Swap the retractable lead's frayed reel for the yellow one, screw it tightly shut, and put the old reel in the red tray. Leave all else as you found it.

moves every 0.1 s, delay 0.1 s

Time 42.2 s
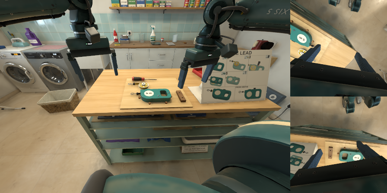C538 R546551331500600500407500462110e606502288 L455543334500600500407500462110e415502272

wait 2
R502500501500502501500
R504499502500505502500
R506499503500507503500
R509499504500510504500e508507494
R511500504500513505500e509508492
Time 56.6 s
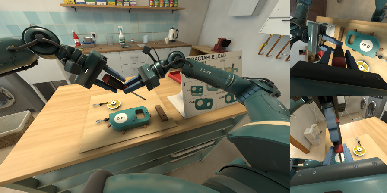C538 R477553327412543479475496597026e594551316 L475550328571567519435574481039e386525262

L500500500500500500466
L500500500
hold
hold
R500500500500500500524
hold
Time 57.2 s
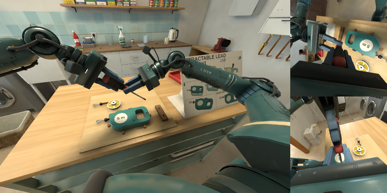C538 R477553327412543479475496597026e594551316 L475550328571567519435574481029e386525262

hold
hold
hold
hold
R505498501500500500519
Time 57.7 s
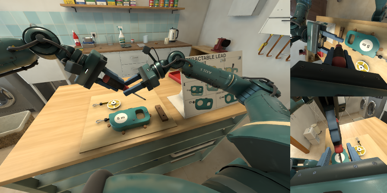C538 R477553327412543479475496597050e594551316 L475550328571568519435574481029e386525262

R512495503
R521491505
R529488506500501501500
R534491504499503501540 L501500500500501501500
R536501500499506501500 L504500500500503504500
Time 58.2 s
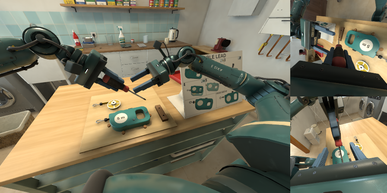C538 R490549329411542481477496597078e603549309 L475550328571568519435573481029e387525263

R535514495499510501500 L507500500501506507500
R534526490499513501500 L510500500501508509500
R532532487499515501500 L513500501501510511500
R531533487499515501500 L514501501502511512500
R530532488499514501500e520475450 L514500501502511513500
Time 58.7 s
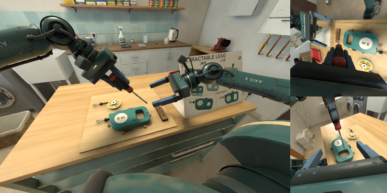C538 R506561325408539500499498600109e619542288 L480550328562578510422562492029e394521268

R528529489499513501500 L513500502502512513500
R523523491499511501500 L514500502502512513500e531484513
R516517493499508501500 L514500502502511513500
R509510495499504500500 L513500502502511513500
R504504498 L513500502502512513500
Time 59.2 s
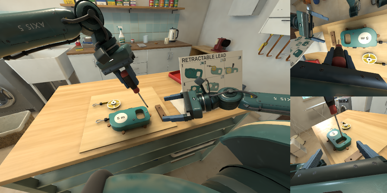C538 R518573320409537518520500598109e625532265 L488550329539592502409539515029e413512277

L513500502502512513500
R500501500500500500500 L513499502502512513500
L513499502502511513500
L513499503502511513500
R500499500 L513500503502512512500
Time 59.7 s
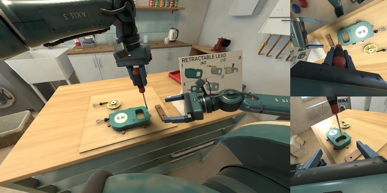C538 R518574320409537518520500598109e625532265 L494550330518598499408517535029e429508280

L513499502502511512500
L510501502502508510500
L505504501501505505500
L502506501500503502500
L501506501
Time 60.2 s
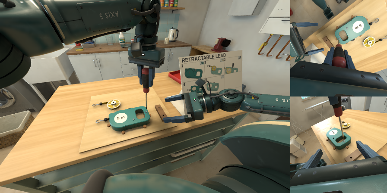C538 R518573320409537518520500598109e625532265 L499551331501600500413501549029e445507281

L501504500
L501502500500500501500
hold
hold
hold
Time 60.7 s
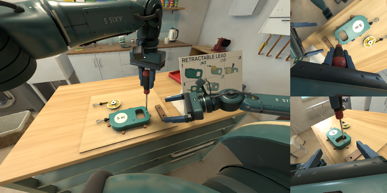C538 R518573320409537518520500598109e625532265 L500552331500600499413500550029e445508281

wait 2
L500504500501501500500
L499507499
L499508499
L499506500
L500505501
L500505501
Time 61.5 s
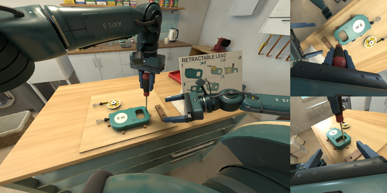C538 R518573320409537518520500598109e625532265 L500555331500600500414500550029e444509282

hold
hold
L500505500500477500500
L500505500500453500500e500493497
L500506500500444500500e502492496
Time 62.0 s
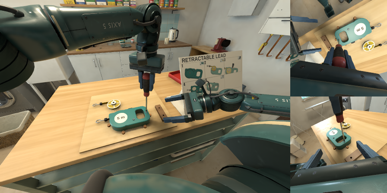C538 R518573320409537518520500598109e625532265 L500555331500600500404500529029e444509282

L500506501500444500500e503492496
L500505501499444500500
L500505501499444500500
L501505500499443501500
L501505500500443501500
